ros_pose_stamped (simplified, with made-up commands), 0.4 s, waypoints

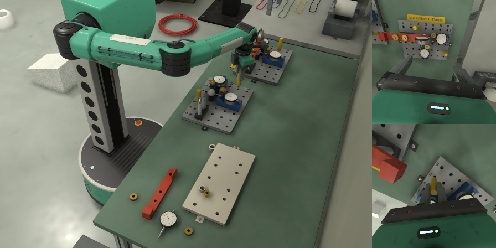R 555 191 88, 0 0 -100, 78 -63 -1, 17. L 551 502 273, 0 0 -100, 0 100 0, 110. Base. Camera 1019 -974 1028, -38 60 -71, 85 53 0
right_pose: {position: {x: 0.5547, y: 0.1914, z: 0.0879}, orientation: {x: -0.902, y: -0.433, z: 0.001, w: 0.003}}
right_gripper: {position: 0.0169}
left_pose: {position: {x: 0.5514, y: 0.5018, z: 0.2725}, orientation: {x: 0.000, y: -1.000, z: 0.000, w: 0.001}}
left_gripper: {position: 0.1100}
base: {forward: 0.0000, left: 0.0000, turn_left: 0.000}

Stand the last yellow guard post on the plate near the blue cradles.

right_pose: {position: {x: 0.5547, y: 0.1913, z: 0.0841}, orientation: {x: -0.902, y: -0.433, z: 0.001, w: 0.003}}
right_gripper: {position: 0.0079}
left_pose: {position: {x: 0.5512, y: 0.5022, z: 0.2724}, orientation: {x: 0.000, y: -1.000, z: 0.000, w: 0.001}}
base: {forward: 0.0002, left: 0.0001, turn_left: 0.000}
